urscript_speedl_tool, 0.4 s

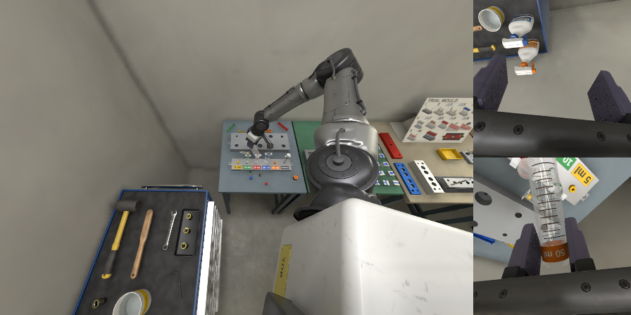R 88 714 508, -16 99 -3, -65 -13 -75, 30. L -326 247 -470, 0 100 0, -32 0 -95, 94. Base. Head -71 60. Camera 920, 0 86 51, 100 0 0

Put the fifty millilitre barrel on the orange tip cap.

speedl(in_tool([0.086, -0.048, -0.065, 0.23, -0.64, 0.54]), a=5) # right
rq_move(195) # right
speedl(in_tool([0.000, 0.000, 0.000, 0.00, 0.00, 0.00]), a=5) # left
rq_move(0) # left
set_base([0.000, 0.000, 0.000])
set_head([0.00, 0.00])
